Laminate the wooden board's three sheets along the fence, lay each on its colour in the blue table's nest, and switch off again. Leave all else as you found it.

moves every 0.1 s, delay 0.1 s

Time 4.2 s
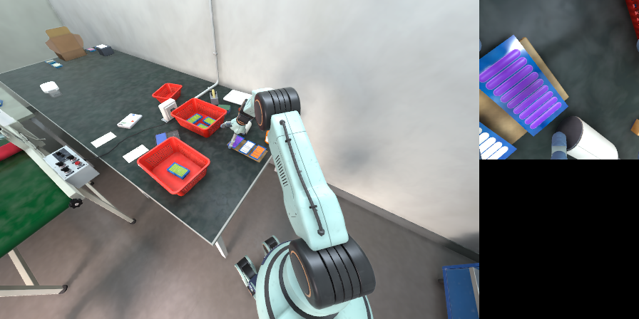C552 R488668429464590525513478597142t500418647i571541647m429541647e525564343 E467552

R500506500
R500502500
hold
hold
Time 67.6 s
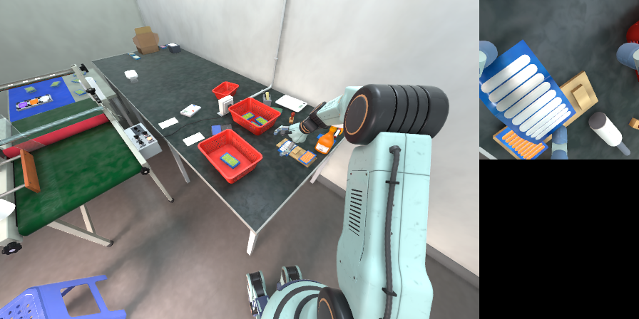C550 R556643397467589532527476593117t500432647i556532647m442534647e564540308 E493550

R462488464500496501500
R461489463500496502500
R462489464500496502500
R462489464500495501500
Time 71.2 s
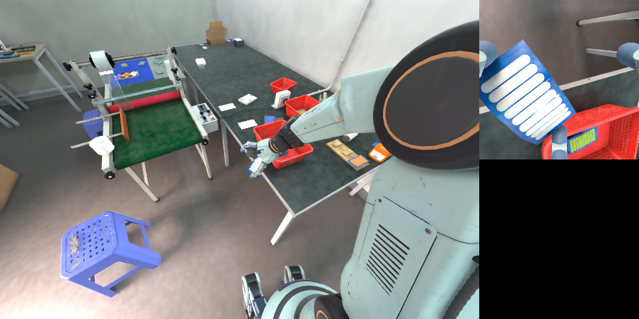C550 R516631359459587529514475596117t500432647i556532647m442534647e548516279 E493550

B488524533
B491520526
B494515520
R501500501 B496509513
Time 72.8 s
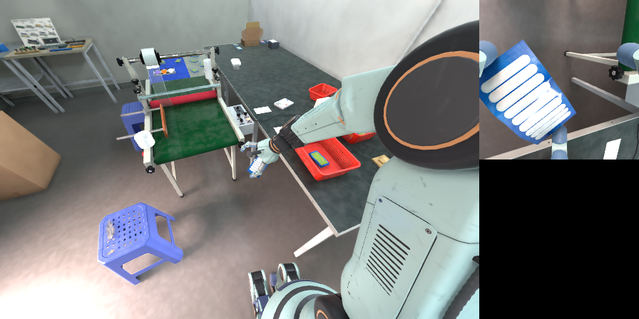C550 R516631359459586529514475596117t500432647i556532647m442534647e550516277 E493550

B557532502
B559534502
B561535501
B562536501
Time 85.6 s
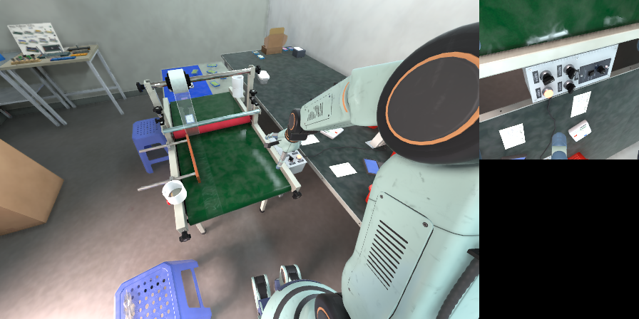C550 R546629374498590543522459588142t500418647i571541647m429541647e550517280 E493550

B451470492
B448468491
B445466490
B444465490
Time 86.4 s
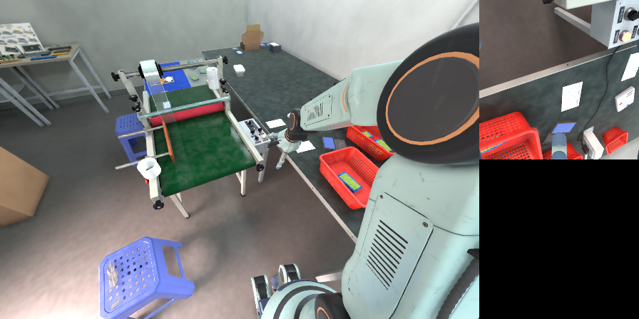C550 R546629374498590543522459588142t500418647i571541647m429541647e550517280 E493550

B440463490
B442464490
B444465490
B447467491
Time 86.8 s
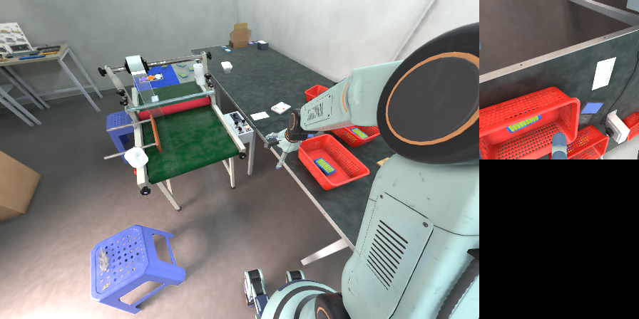C550 R546629374498590543522459588142t500418647i571541647m429541647e550517280 E493550

B452470492
B454472492
B459475493
B464477494
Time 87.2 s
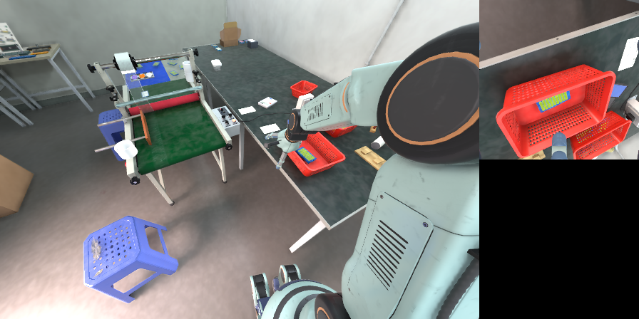C550 R546629374498590543522459588142t500418647i571541647m429541647e548517282 E493550

B470481495
B475484496
B481488497
B487492497
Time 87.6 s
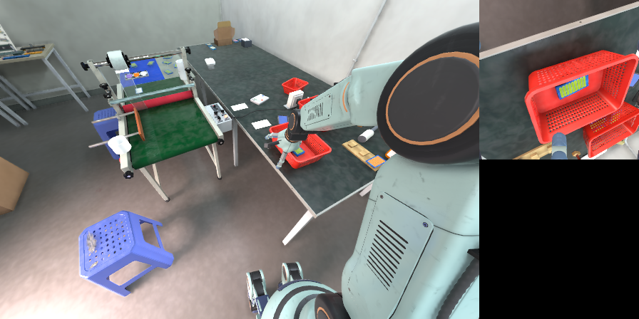C550 R546629374498590543522459588142t500418647i571541647m429541647e549517281 E493550

R499501501 B493496498
B498497498
B503494492
B506488483
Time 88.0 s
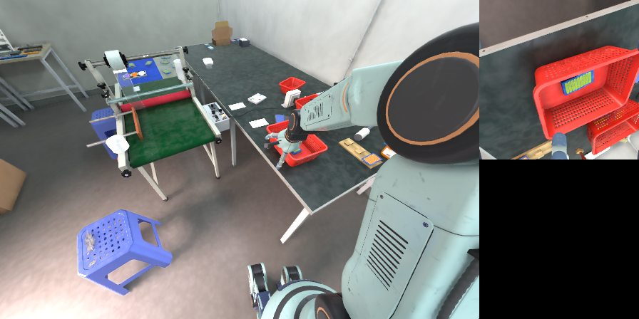C550 R546629374498590543522459588142t500418647i571541647m429541647e550517280 E493550

B508482474
B510476467
B511472460
B513468455
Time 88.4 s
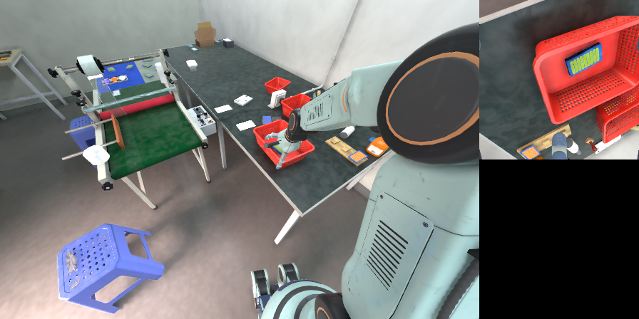C550 R546629374498590543522459588142t500418647i571541647m429541647e548517279 E493550

B514466452
B514465451
B514464450
B514466451
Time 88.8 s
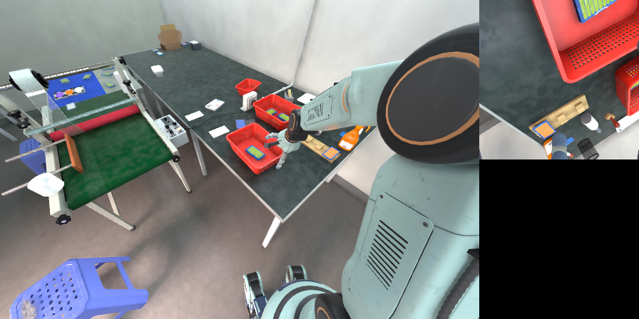C550 R546629373498590543522459588142t500418647i571541647m429541647e548517279 E493550

B513468454
B512471459
B510475465
B508481472
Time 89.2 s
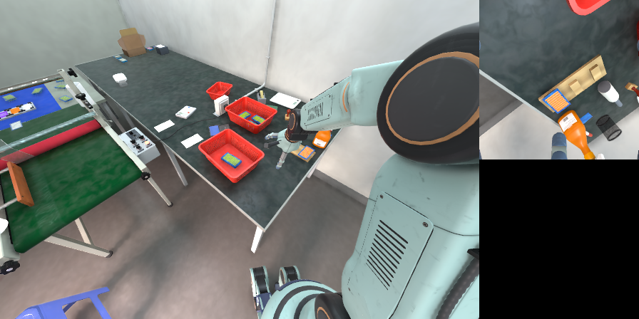C550 R546629373498590543522459588142t500418647i571541647m429541647e548517279 E493550

B506487481
B504493489
hold
hold
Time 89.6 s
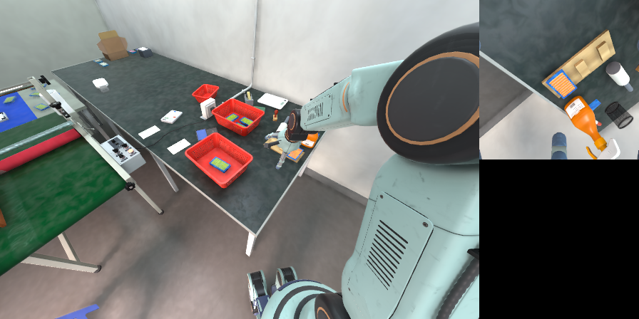C550 R546629373498590543522459588142t500418647i571541647m429541647e550517280 E493550

hold
hold
hold
hold
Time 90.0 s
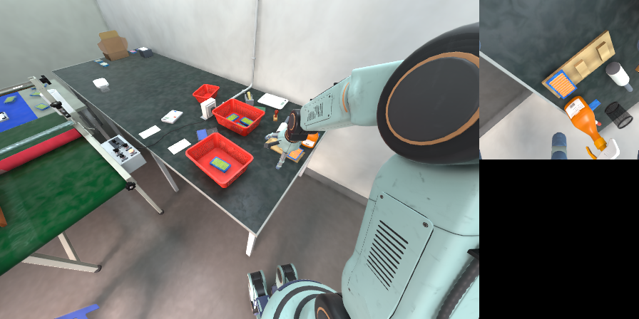C550 R546629374498590543522459588142t500418647i571541647m429541647e550517280 E493550

hold
hold
hold
hold
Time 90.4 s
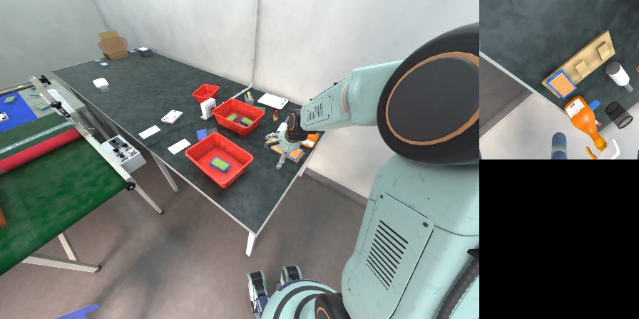C550 R546629374498590543522459588142t500418647i571541647m429541647e550517280 E493550

hold
R506503510498500501500
R513507521496501502500
R519511531495501503500
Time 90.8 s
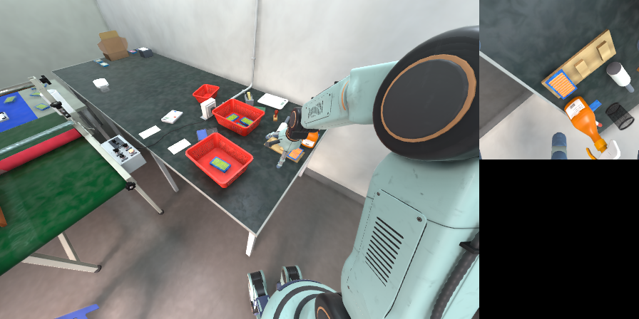C550 R548630377497591541523461589142t500418647i571541647m429541647e550518282 E493550

R523514536495501503500
R526517538495500504500
R526519537495499506500
R525521535496499507500
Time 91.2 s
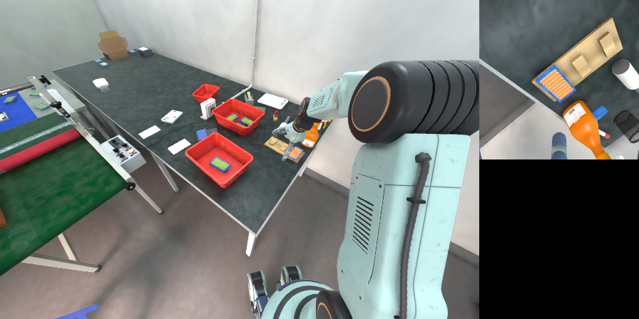C550 R558636392492594533525470592142t500418647i571541647m429541647e555528297 E493550

R526525534498498507500
R525527531499497508500
R525529529500496508500
R526531528501496509500
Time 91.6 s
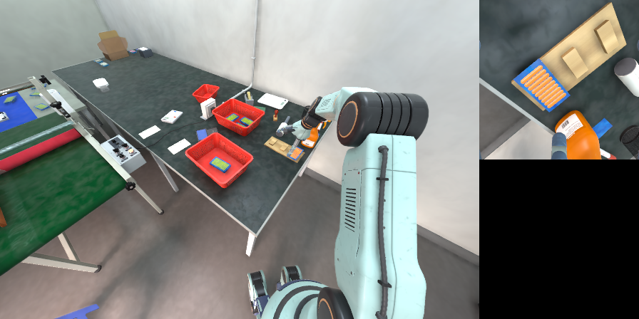C550 R569648406480594528525478594142t500418647i571541647m429541647e564546312 E493550

R524530525502496509500
R519525519502496507500
R513518513502497505500
R506508506
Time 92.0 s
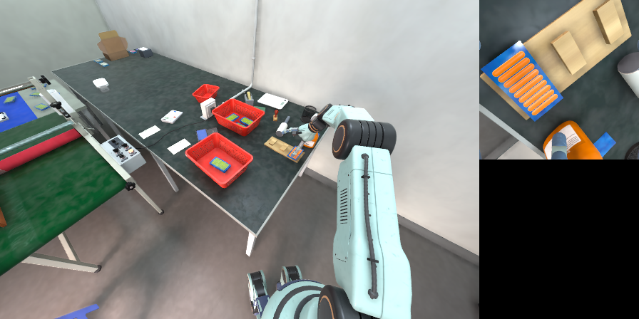C550 R577659415468591527521479595142t500418647i571541647m429541647e575568321 E493550

hold
R500500500
hold
hold
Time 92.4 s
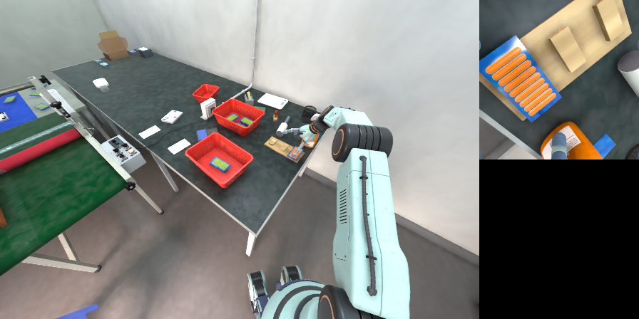C550 R579661417466590528521478595142t500418647i571541647m429541647e576572322 E493550

hold
hold
hold
hold
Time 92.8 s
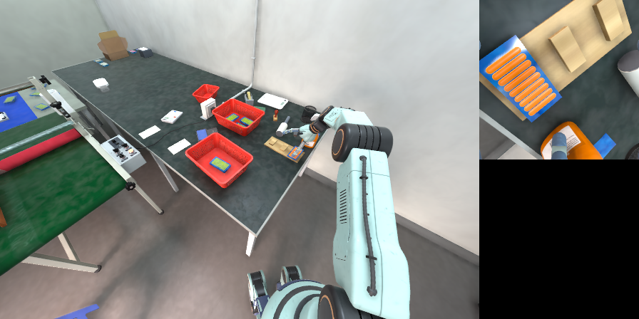C550 R579661417466590528521478595142t500418647i571541647m429541647e576572322 E493550

hold
hold
hold
hold
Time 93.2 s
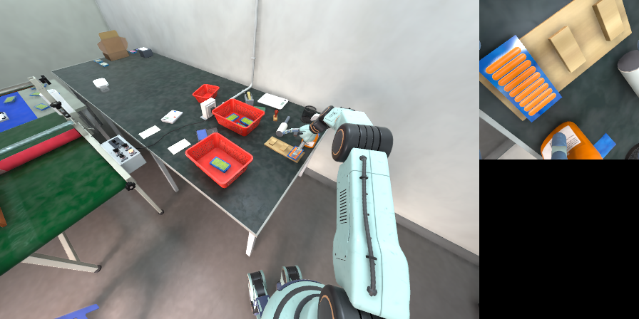C550 R579661417466590528521478595142t500418647i571541647m429541647e576572322 E493550

hold
R500508501
R499516502
R499517502
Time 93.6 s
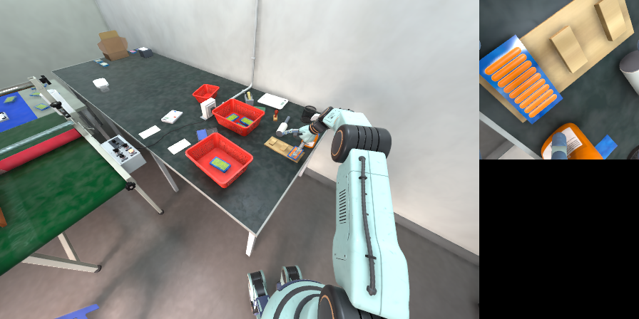C550 R579663417466590528521478595142t500418647i571541647m429541647e576573323 E493550

R499514502
R500512501
R500511500
R500510500
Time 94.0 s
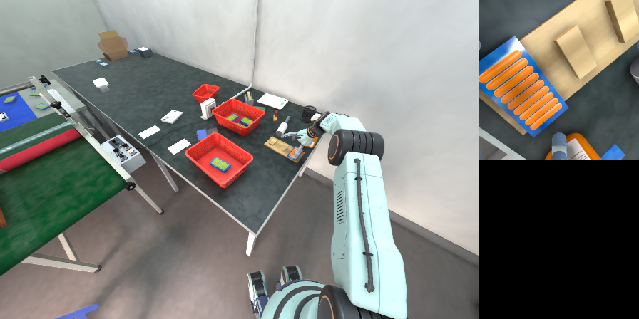C550 R579669418466590528521478595142t500418647i571541647m429541647e577578324 E493550

R500509500
R500505500
hold
hold
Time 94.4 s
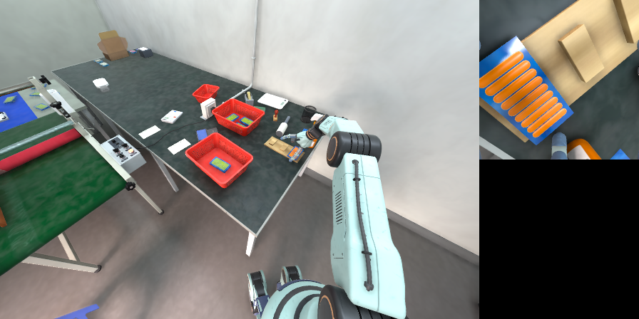C550 R578672418466590528521478595142t500418647i571541647m429541647e577580324 E493550

hold
hold
hold
hold
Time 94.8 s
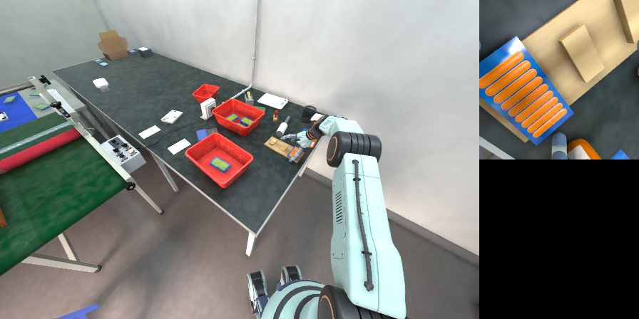C550 R578672418466590528521478595142t500418647i571541647m429541647e577580325 E493550

hold
hold
hold
hold
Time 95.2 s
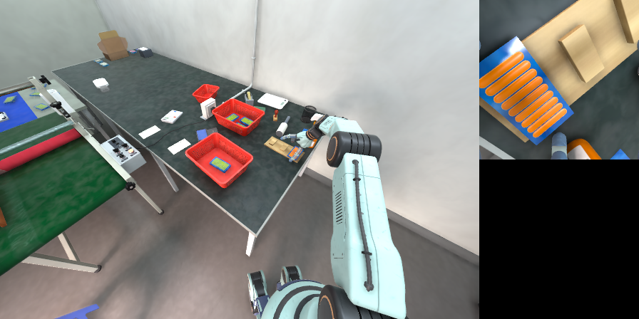C550 R578672418466590528521478595142t500418647i571541647m429541647e577580325 E493550

hold
Rt500504500i497498500m503498500
Rt500512500i490494500m511494500
Rt500512500m510494500
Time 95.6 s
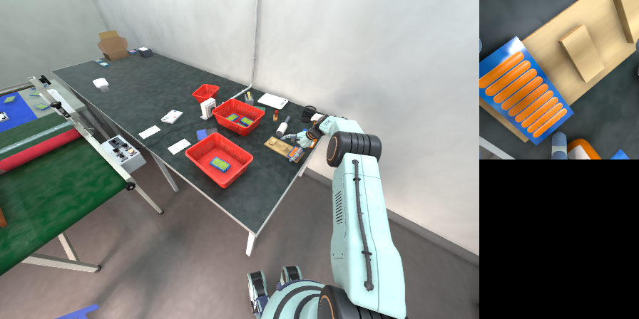C550 R578672418466590528521478595142t500420647i569540647m431540647e577580325 E493550

Rt500502500i500499500m500499500
Rt500498500i501501500m498501500
Rt500499500i501500500m499500500
Rt500501500m502499500
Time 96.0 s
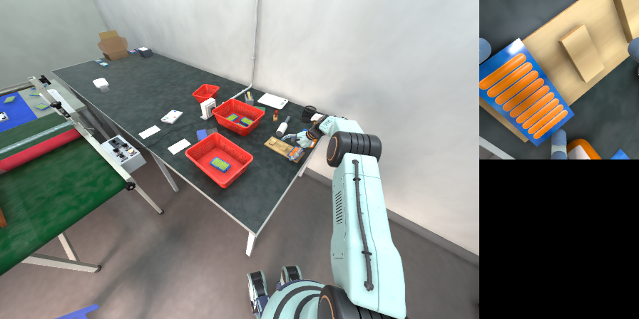C550 R578672418466590528521478595133t500426647i565537647m435537647e577580325 E493550

Rt500502500
Rt500504500i497499500m503498500
Rt500501500i500501500m500501500
Ri499500500m501500500
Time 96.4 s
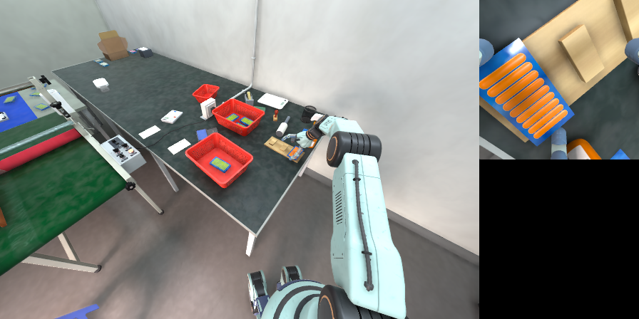C550 R578672418466590528521478595127t500429647i562536647m438536647e577580325 E493550

Rm501499500
Rm501499500
Rt500501500
hold
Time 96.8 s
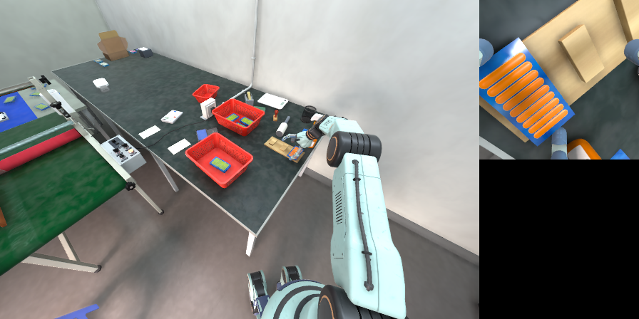C550 R578672418466590528521478595127t500428647i562536647m438536647e577580325 E493550

hold
Rm501499500
hold
hold
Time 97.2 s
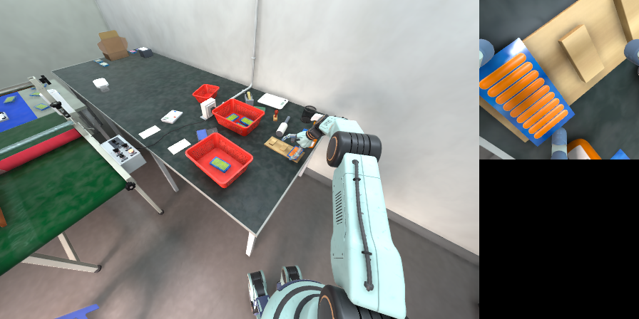C550 R578672418466590528521478595127t500429647i562536647m438536647e577580325 E493550

hold
R500495500i499499500
R500488500
R500481500t500501500
